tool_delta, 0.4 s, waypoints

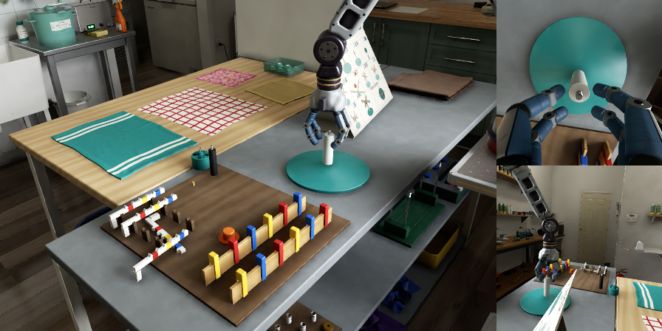R 195 525 1065, 2 100 0, 88 -2 -47, 39, tips 18 -27 146, 18 27 146, -18 25 146, -18 -25 146. Base. Camera 1499, -2 49 87, 100 4 0

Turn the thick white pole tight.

R501500500500499501494t500505500i500496500m500498501r500502501
